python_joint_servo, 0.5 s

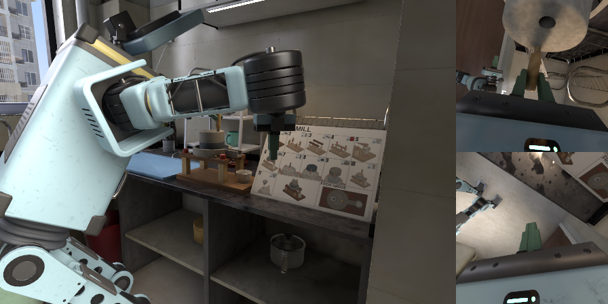R joints 141 71 -104 118 -81 93 -11, 432 -354 201, 1 -1 -100, 85 -52 1, 0. L joints 125 49 -90 107 119 -38 -28, 540 63 284, 22 -83 -51, 97 26 0, 22. Torso joints 374. Base. Camera -155 -873 363, 62 76 -19, 78 -63 1
right.servo_j([2.463, 1.236, -1.809, 2.068, -1.418, 1.615, -0.199])
right.gripper.move(0.000)
left.servo_j([2.186, 0.850, -1.565, 1.872, 2.074, -0.659, -0.480])
left.gripper.move(0.022)
torso.move(0.374)
base.move(0.000, 0.000, 0.000)

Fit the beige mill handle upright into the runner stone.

right.servo_j([2.463, 1.234, -1.809, 2.065, -1.418, 1.615, -0.201])
left.servo_j([2.174, 0.847, -1.570, 1.870, 2.068, -0.653, -0.484])
left.gripper.move(0.000)
